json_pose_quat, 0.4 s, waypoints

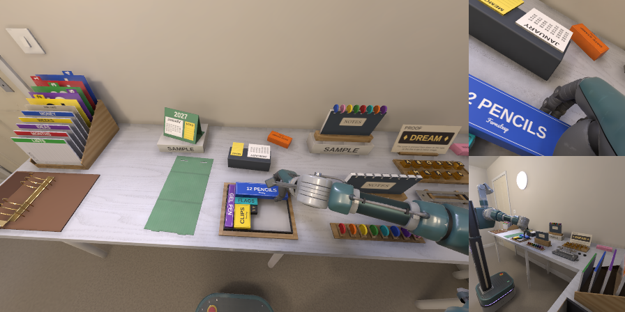R 470 -133 33, 2 19 -98, 100 -4 1, 46, tips 15 14 124, 24 74 126, 7 75 125, -10 43 56, -22 42 51. Base. Camera 131 0 594, 67 4 -74, 6 -100 0
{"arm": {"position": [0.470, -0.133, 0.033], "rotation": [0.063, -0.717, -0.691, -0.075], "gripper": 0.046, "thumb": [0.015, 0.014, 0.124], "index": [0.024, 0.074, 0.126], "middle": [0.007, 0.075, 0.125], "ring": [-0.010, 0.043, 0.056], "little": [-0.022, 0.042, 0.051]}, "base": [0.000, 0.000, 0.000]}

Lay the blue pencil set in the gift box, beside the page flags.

{"arm": {"position": [0.471, -0.130, 0.031], "rotation": [0.025, -0.719, -0.693, -0.043], "gripper": 0.031, "thumb": [0.017, 0.040, 0.120], "index": [0.022, 0.059, 0.122], "middle": [0.006, 0.065, 0.123], "ring": [-0.010, 0.044, 0.055], "little": [-0.021, 0.042, 0.051]}}
